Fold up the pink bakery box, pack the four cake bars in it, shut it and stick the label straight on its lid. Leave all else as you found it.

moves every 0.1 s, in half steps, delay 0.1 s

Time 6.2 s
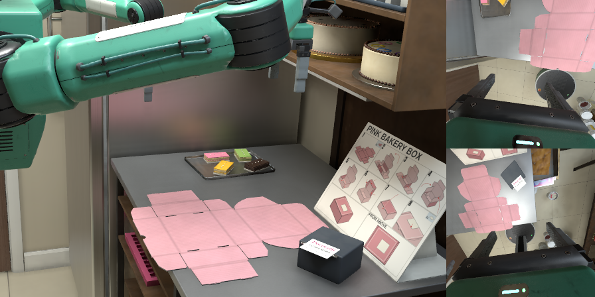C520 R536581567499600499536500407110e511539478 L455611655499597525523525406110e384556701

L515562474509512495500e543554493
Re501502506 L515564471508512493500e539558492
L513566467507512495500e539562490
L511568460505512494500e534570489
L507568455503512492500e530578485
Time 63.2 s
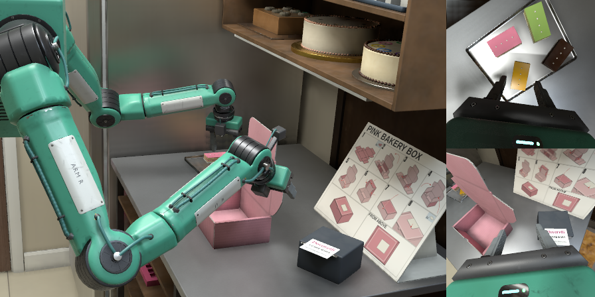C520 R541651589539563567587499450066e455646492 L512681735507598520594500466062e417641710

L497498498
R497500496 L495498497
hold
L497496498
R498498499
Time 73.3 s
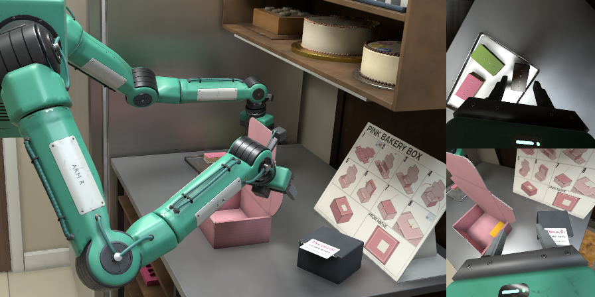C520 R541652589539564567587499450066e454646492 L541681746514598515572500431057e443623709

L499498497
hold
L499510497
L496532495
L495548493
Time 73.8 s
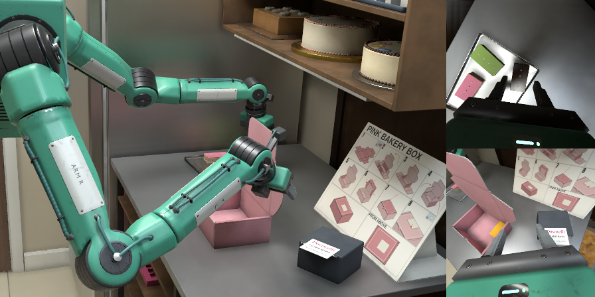C520 R541652589539563567587499450066e454646492 L541682746515598515572500431057e444623709

L497554494
L497548496500500500497
L498538499500500500496
L497524498
L497510498500500500497
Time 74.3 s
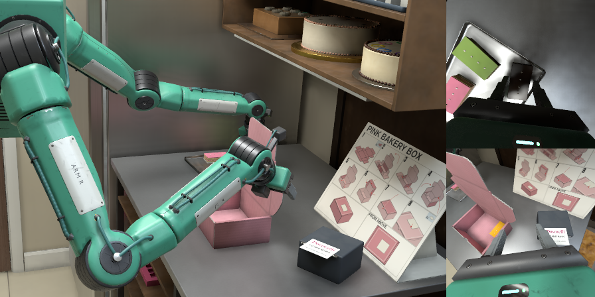C520 R541652589539563567587499450066e454646492 L541695745514598515572500431053e447624705

hold
L498496499500500500497
hold
L497496498500500500497
hold
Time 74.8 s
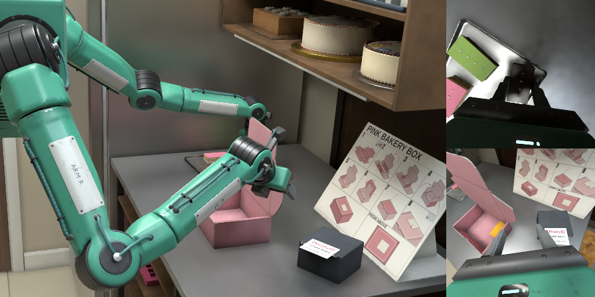C520 R541652589539563567587499450066e454646492 L541697745514598515572500431047e447624704

hold
L497496498501500498497
hold
hold
L497498501500500500497
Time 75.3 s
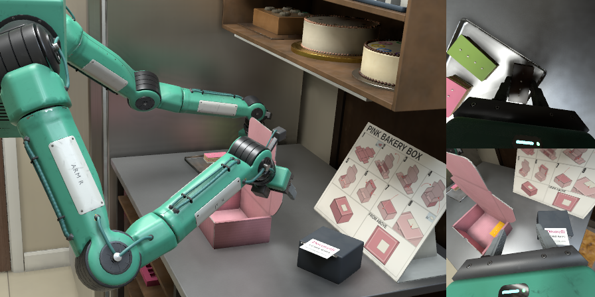C520 R541652589539563567587499450066e454646492 L541697745515598515572500431042e446624704

hold
hold
hold
L493448492
L485400482500500500497
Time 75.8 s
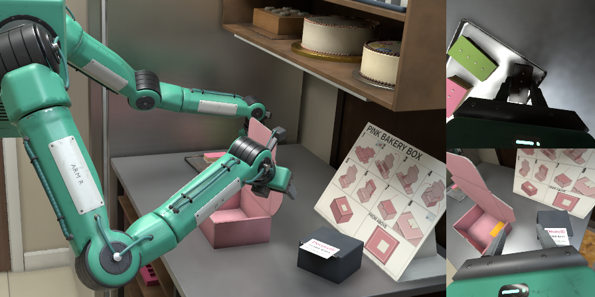C520 R541652589539563567587499450066e454646492 L541696745514598515572500431040e447624704

L467386461500500500496e448518535
L447410438499502502500e440528529
L433444419499508502500e430540518
L424472407500516500500e425546511
L418488401500518500500e422544504
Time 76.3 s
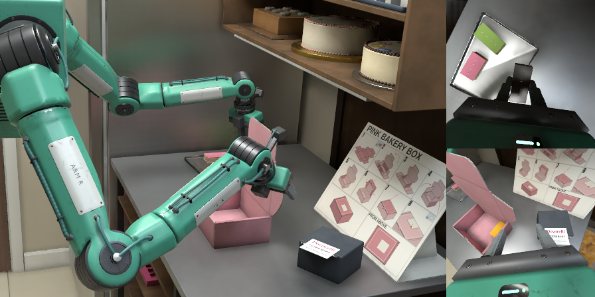C520 R541652589539563567587499450066e454647492 L529674731515598515569500428037e431632712

L418492401499518502500
L417494399499518502500
L421494396499518502500
L432494391497520501500
L447496386497520501500
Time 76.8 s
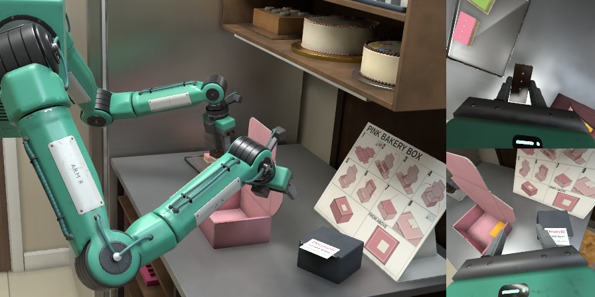C520 R541652589539563567587499450066e455646492 L509673705517598513556501417037e411642712

L470496378499522502500
L488496374499522502500
L507494373500522500500
L516498376500522500500
L528500380500516500500
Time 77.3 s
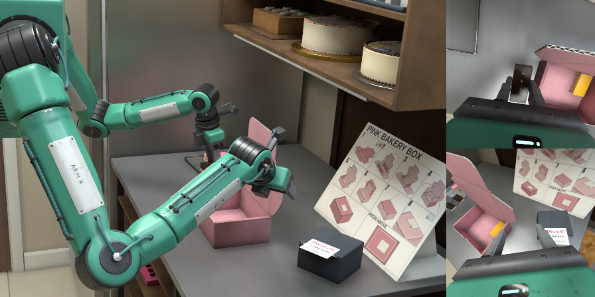C520 R541652589539563567587499450066e455646492 L505672672519598509539501408037e412648703

L539504385498508499500
L550508390e570500429
L556510401
L550508418500500500500
L541506436
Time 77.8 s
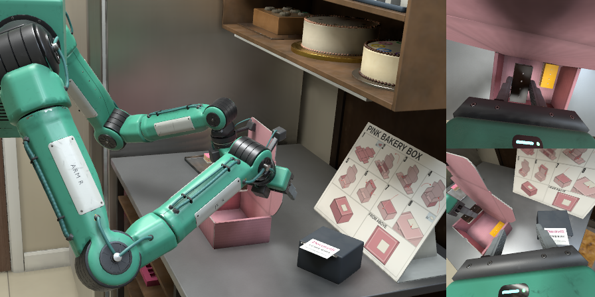C520 R541652589539563567587499450066e455646492 L518674644519598507534501406037e428649685

L521502463
L505498487
hold
hold
hold
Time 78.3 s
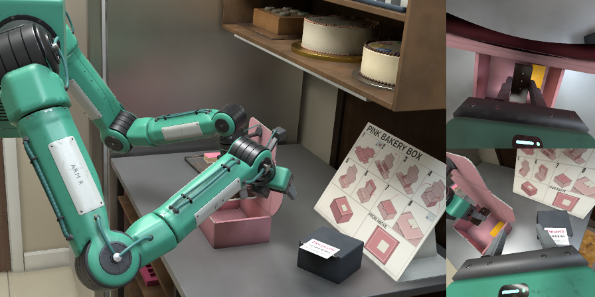C520 R541652589539563567587499450066e454646492 L522675637519598507534501406037e434648678

hold
L495532504498502499500
L494564506
L494578506
L498572503
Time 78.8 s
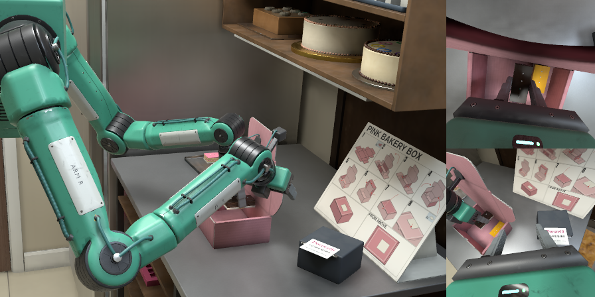C520 R541652589539563567587499450066e454646492 L522686638519598507533500405037e430651678

L497562501
L498546499
L498524499
L497506501500500500510
L497498501
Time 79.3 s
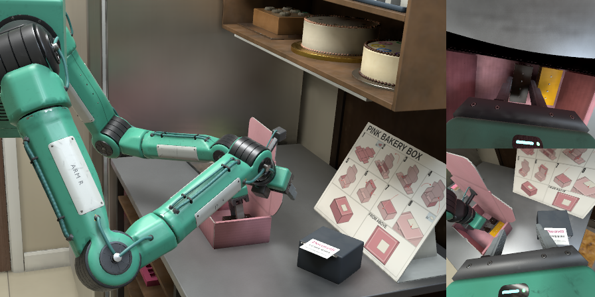C520 R541652589539563567587499450066e454646492 L522697637519598507533500406038e428652676

hold
hold
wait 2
L496454500
L493412501
L488394498e522484514
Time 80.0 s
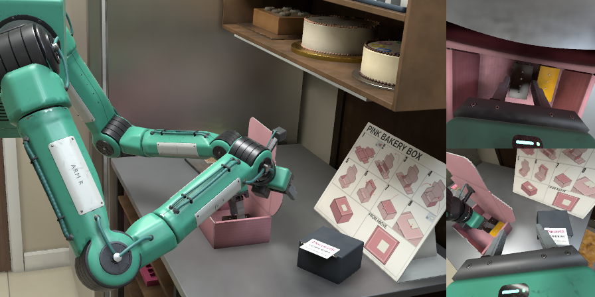C520 R541652589539563567587499450066e454646492 L521691637520598507533500406047e428652677

L477404503500500500510
L462434543
L449466586
L444484613
L446488617
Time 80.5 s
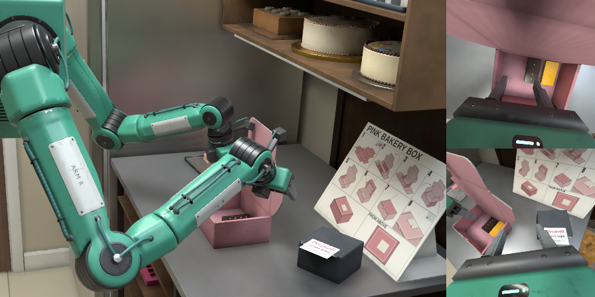C520 R541652588539563567587499450066e455646492 L513673649520598506533500405057e426650686

L455492617
L466496618
L478500621
L485502625
L490502625
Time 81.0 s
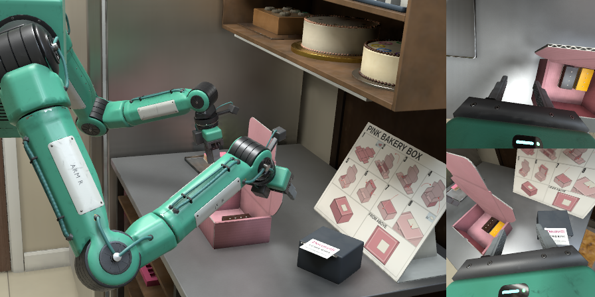C520 R541652589539563567587499450066e455646492 L504672681520598506533499405057e410647706

L492502624
L497502624
L502504623
L506504625
L507502623502502501500
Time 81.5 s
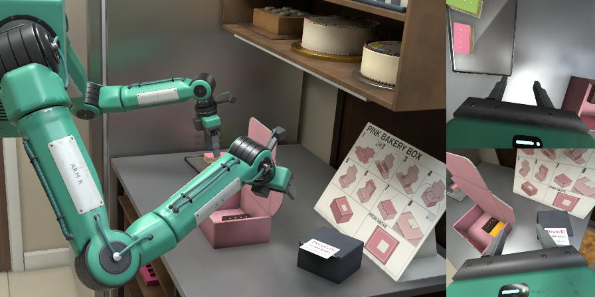C520 R541652589539563567587499450066e455646492 L503673714520598506533499405057e401639720

L507502623
L509504624
L507510619
L506516611
L505530594
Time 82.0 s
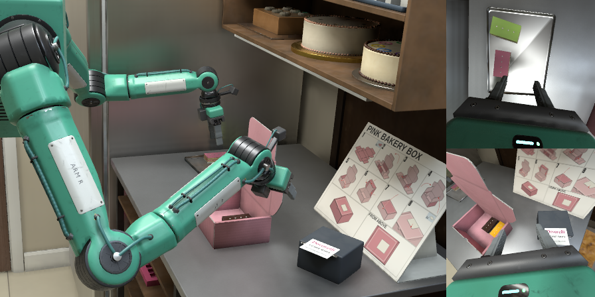C520 R541652589539563567587499450066e455646492 L506676747519598506532499405057e402630727

L504538571
L502528538
hold
hold
hold
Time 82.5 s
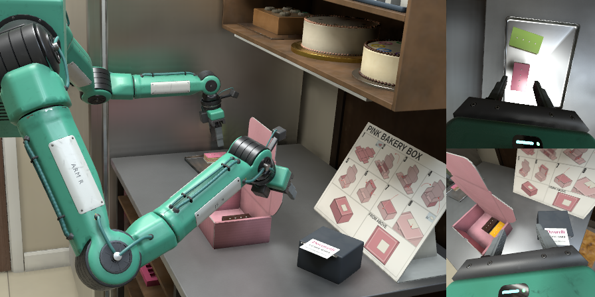C520 R541652589539564567587499450066e455646492 L507682760520598506532499405057e406628728

hold
hold
hold
L498498495
hold
hold
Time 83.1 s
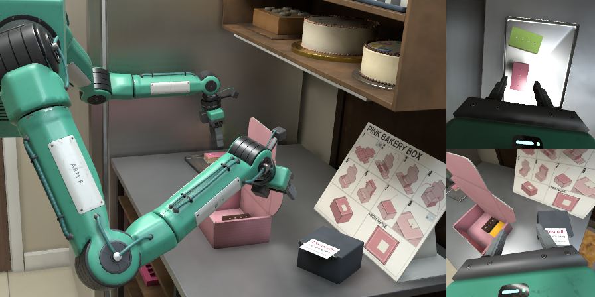C520 R541652589539564567587499450066e455646492 L507682759520598506532500405057e406628728

L499496497
hold
L498508499
L496528500501498498500
L494544499
L495548497
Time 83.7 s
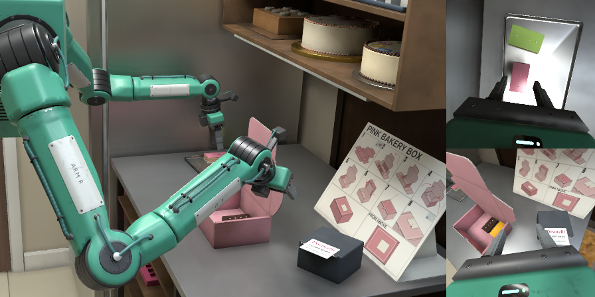C520 R541652589539564567587499450066e455646492 L506686760520598507533500405057e406629727

L497542498502500501497
L498534499502500501496
L501522498
L499508497500500500497
hold
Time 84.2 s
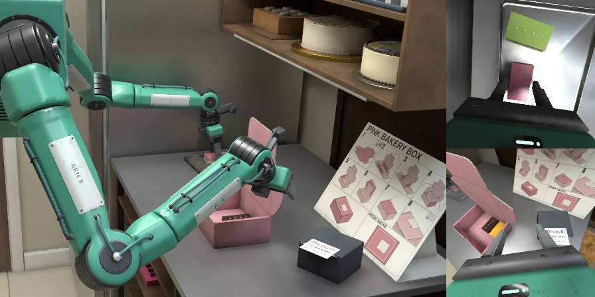C520 R541652589539564567587499450066e455646492 L506696759519598507533500405050e407632724

L498496499500500500497
L498496499
L498496499501500498497
hold
hold
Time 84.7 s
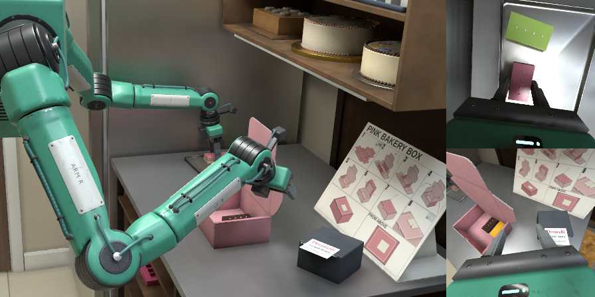C520 R541652589539564567587499450066e455646492 L506696760520598507533500405045e407632724

L499498497500500500497
hold
hold
L497498498
L497498498500500500497
L498498499500498500496
